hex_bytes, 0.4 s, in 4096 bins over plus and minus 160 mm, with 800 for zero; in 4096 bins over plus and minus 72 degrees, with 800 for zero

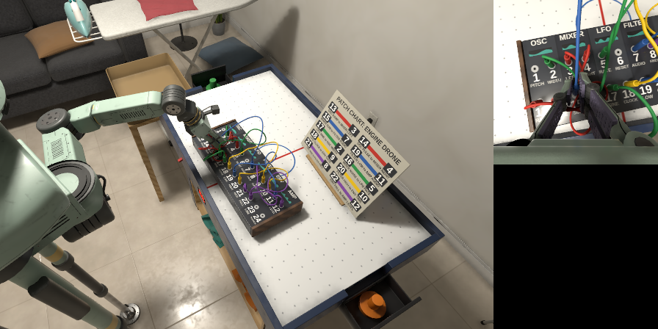R -98 811 760, 47 87 16, 32 0 -95, 11. Base. Camera 1660, 0 78 63, 100 0 0

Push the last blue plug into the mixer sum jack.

7E07FC7C98017A0803F01800800800
